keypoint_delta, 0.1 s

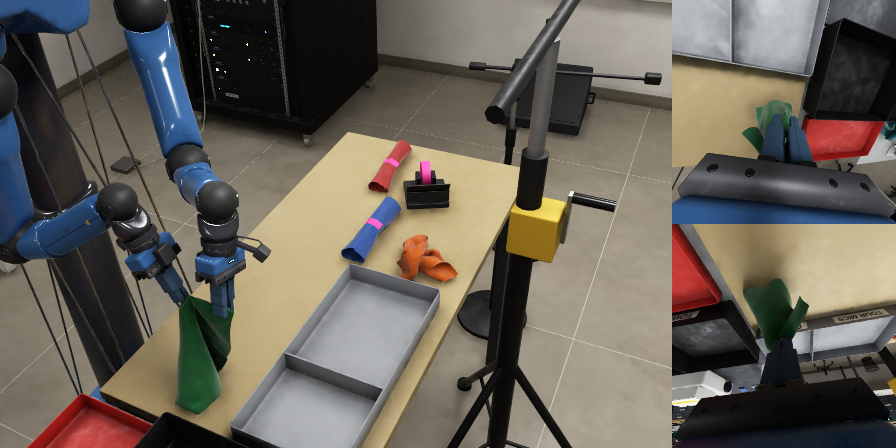R -371 933 1021, 39 90 -21, 47 1 88, 2. L -275 932 974, -6 96 -27, -47 -27 -84, 10. Base. Camera 1165, -4 60 80, 100 6 0

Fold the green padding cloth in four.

R508525518497502507493502499 L510528521493499501489498494 B500500500
